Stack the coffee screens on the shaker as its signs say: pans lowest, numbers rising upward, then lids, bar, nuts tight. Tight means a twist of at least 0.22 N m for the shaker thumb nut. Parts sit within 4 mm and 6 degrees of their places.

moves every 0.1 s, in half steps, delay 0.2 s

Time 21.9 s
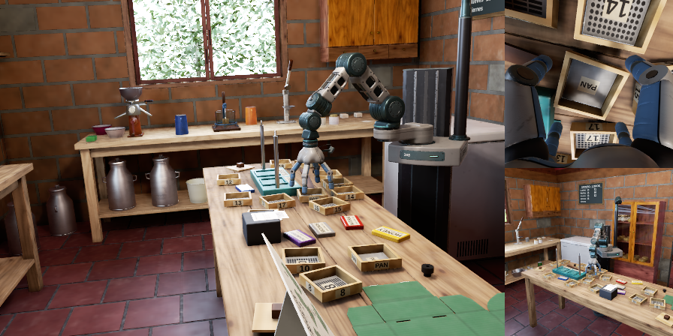C512 R555621706500600499457500410150t500415658i584500658m500584658r416500658e600502726

R500500500500500500500
hold
hold
hold
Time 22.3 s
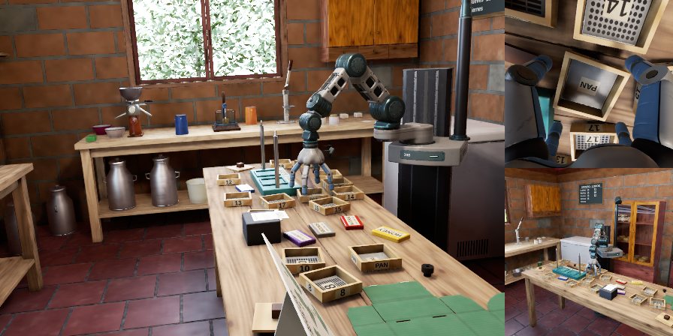C512 R555621706500600500457500410150t500415658i584500658m500584658r416500658e600503725

R502526501t500506500i495500500m500495500r505500500
R502548501t500512500i489500500m500489500r511500500
R502548501t500512500i489500500m500489500r511500500
R500528500t500511500i489500500m500489500r511500500
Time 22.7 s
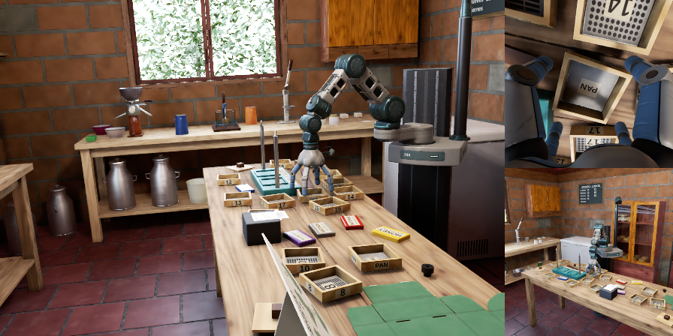C512 R555625706500600500457500410144t500419658i582500658m500582658r418500658e599504725

Rt500504500i496500500m500496500r504500500
R500502500t500499500i496500500m500496500r504500500
Rt500503500i496500500m500496500r504500500
Rt500510501i486500501m500485501r514500501
